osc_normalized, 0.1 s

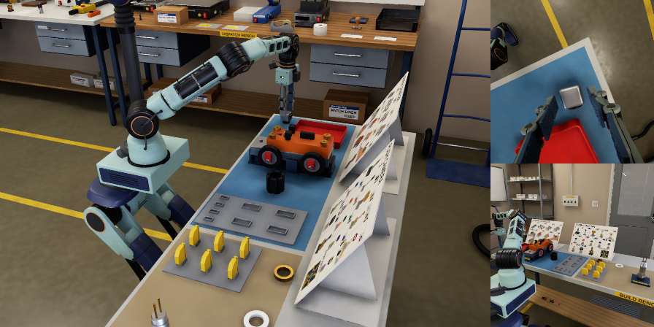R 374 522 65, 0 0 -100, 16 99 0, 54. Base. Camera 883 -1155 848, -33 79 -51, 93 37 -3

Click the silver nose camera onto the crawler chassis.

[0.000, 0.003, -0.039, 0.000, 0.000, 0.000, 0.22, 0.000, 0.000, 0.000]
